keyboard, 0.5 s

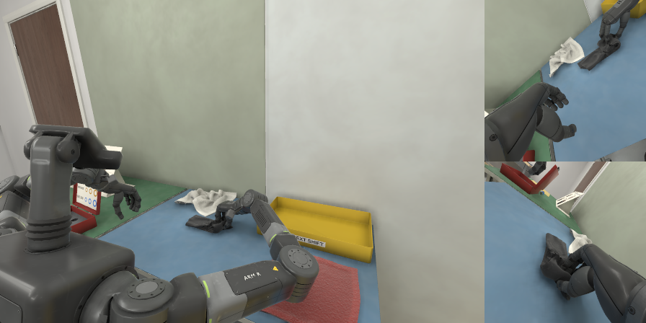R -100 500 825, -26 94 22, -71 -34 62, 16, tips 14 29 125, 21 61 127, 4 61 127, -13 55 122, -28 58 109. L -435 392 748, 0 100 0, -46 0 -89, 44, tips 15 -17 124, 21 -76 125, 4 -77 125, -13 -77 122, -27 -79 110. Base. Camera 523, -1 27 96, 100 3 0

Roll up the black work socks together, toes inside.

R> a2 w2 x16 thumb 1 13 -5 index -1 -5 -3 middle 0 -4 -2 ring 0 -2 0 little 1 -3 0 L> x1
